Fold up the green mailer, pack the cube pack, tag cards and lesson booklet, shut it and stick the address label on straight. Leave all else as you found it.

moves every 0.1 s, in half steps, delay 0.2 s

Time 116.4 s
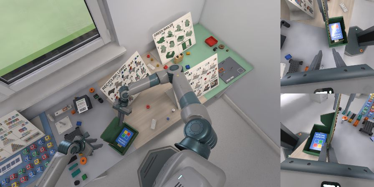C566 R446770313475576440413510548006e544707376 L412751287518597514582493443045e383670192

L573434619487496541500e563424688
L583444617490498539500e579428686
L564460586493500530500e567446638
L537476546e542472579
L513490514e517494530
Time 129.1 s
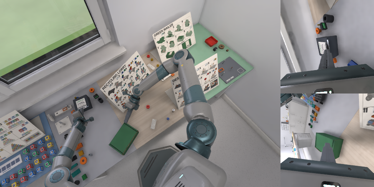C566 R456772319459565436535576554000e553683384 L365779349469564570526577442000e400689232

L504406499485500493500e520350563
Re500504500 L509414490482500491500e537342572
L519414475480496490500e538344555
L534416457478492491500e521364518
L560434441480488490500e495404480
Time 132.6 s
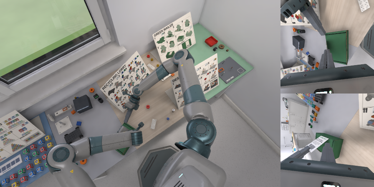C566 R456772318459565436535576554000e551683384 L455761297456586525573550453000e415663255

R461538437 L531574479496500493500e502594493
R477542459 L526586483487500481500
R491536480 L519578487485500475500
R499524492 L512552492489500481500
R501502497 L506524494494500489500
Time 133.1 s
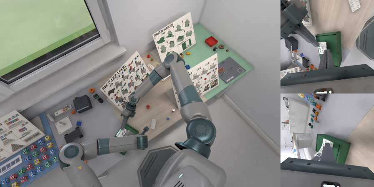C566 R448779307459564435535577554000e539689382 L462775293461589521575545452000e415679254

R499482498
R515474488
R543478470
R555496464
R545518472
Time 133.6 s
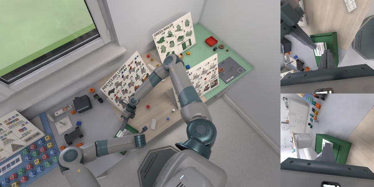C566 R449778305458564435534577554000e540687382 L462777292464591519577541451001e414680253

R522526484 L503520497496500493514
L503520497496500493513
R501508496
hold
L507496491
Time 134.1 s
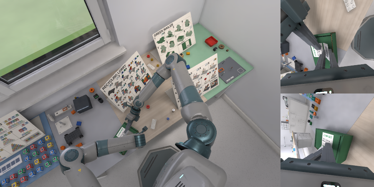C566 R456781302458564435534577553000e542688382 L462780293466592518578538450014e414681253

L518498485
L534496476500500500506
L550488466
R501496497 L549470453500500500520
R501482497 L538444438501500497500
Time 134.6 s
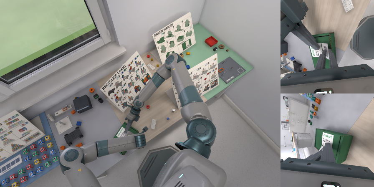C566 R456781302458564435534577554000e542688382 L466780290467593517578537450020e416683254

R518474485e496470506 L501430428501498491522
R549476464e494456508 L457426424502494482500
R561496456e494466506 L419432424503492472522
R549518464e500500500 L397438428503490465500
R525528481 L387442431504488463522
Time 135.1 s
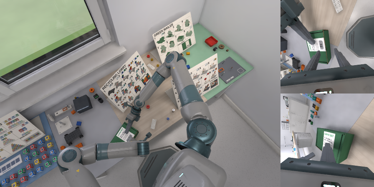C566 R460778299458564435534577554000e541682383 L467769278472594518581534452077e406676245

L386442433504488463500e387428264
L387442435506488462522e412428251
L387440435505488460500
L405450446505490466500
L437466465
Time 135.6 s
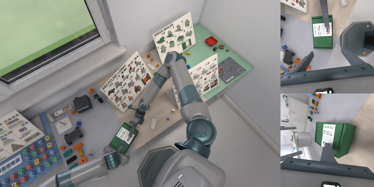C566 R464781296458563435534577554000e542685383 L445758265495598519590513459128e384662199

hold
L492494496
hold
hold
hold
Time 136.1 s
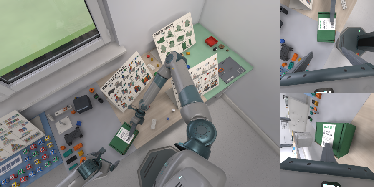C566 R464781296458564435534577554000e542685383 L435752259506598521592502462128e382658182

hold
R498490488501502497500
R492480475
R475478447
R463486428
R468506437
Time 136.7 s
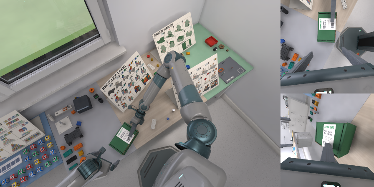C566 R463779293457564436535577553000e534679383 L435752260506598521593502462128e382658182

R483522462
R497522486
hold
R504506499
hold
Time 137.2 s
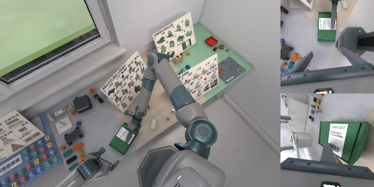C566 R458781285458564436535577553000e517676378 L435752259506598521593502462128e382658182

hold
R512466511
R522430528502498499514
R539406557509490501510
R549408576516478505517
